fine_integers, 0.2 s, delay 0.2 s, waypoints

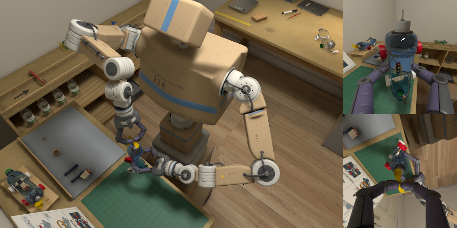R 369 10 252, 12 21 -97, -87 50 1, 2, tips 0 -10 130, 0 8 130. L 370 7 125, 17 -96 -21, -98 -18 4, 45, tips 0 33 146, 0 -28 146. Base. Camera 710 410 1087, -50 -34 -79, -56 83 0
36887,957,25207,-14658,25342,1872,178,0,-991,12977,0,847,13026,37007,664,12473,15193,-12274,11860,4471,0,3294,14565,0,-2837,14618,0,0,0

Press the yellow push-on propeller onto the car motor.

36894,818,25174,-14566,25449,1761,0,0,-754,12814,0,461,12758,37005,598,12404,15201,-12411,11964,3063,0,1631,14168,0,-421,13804,22,37,-2
